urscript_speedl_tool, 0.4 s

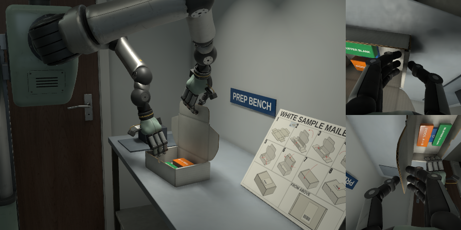R 87 250 1339, -8 84 54, -84 23 -49, 15, tips 0 -17 144, 23 14 147, 0 15 147, -23 16 146. L -62 452 1400, 26 96 3, -51 11 86, 15, tips 0 18 145, 23 -13 147, 0 -14 146, -23 -15 146. Base. Camera 1391, 0 21 98, 100 0 0

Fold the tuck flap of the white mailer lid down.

speedl(in_tool([0.000, 0.000, 0.000, 0.00, 0.00, 0.00]), a=5) # right
rq_move(252) # right
set_thumb([0.000, 0.012, 0.000]) # right
set_index([0.000, -0.017, 0.000]) # right
set_middle([0.000, -0.015, 0.000]) # right
set_ring([0.000, -0.013, 0.001]) # right
speedl(in_tool([0.000, 0.000, 0.000, 0.00, 0.00, 0.00]), a=5) # left
rq_move(236) # left
set_thumb([0.000, 0.000, 0.000]) # left
set_index([0.000, 0.014, 0.000]) # left
set_middle([0.000, 0.014, 0.000]) # left
set_ring([0.000, 0.011, 0.000]) # left
set_base([0.000, 0.000, 0.000])
